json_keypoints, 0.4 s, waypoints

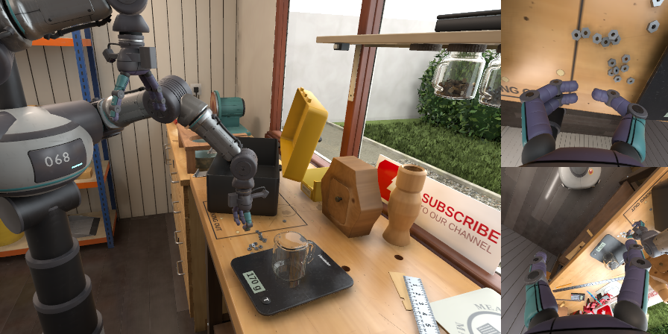R 324 23 357, 0 0 -100, 0 100 0, 83, tips 0 -50 96, 8 49 97, -8 49 97. L 410 240 35, 0 0 -100, 78 -62 0, 13, tips 0 13 84, 8 -12 85, -8 -11 84. Camera 722 -346 462, -42 83 -37, 89 46 3
{"right": {"points": [324.6, 22.4, 477.3, 324.6, -29.1, 357.3, 324.4, 74.1, 357.3], "thumb": [0.0, -49.8, 96.1], "index": [7.6, 49.0, 96.9], "middle": [-7.6, 49.0, 96.9]}, "left": {"points": [410.4, 240.2, 154.9, 423.3, 229.8, 34.9, 397.4, 250.5, 34.9], "thumb": [0.0, 13.0, 83.6], "index": [7.6, -11.7, 84.6], "middle": [-7.6, -11.4, 84.5]}}

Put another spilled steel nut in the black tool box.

{"right": {"points": [324.6, 22.7, 477.3, 324.6, -28.8, 357.2, 324.4, 74.4, 357.3]}, "left": {"points": [416.9, 259.0, 146.3, 422.7, 243.6, 26.3, 410.8, 274.4, 26.3], "thumb": [0.0, 12.9, 83.6], "index": [7.6, -11.8, 84.5], "middle": [-7.6, -11.1, 84.5]}}
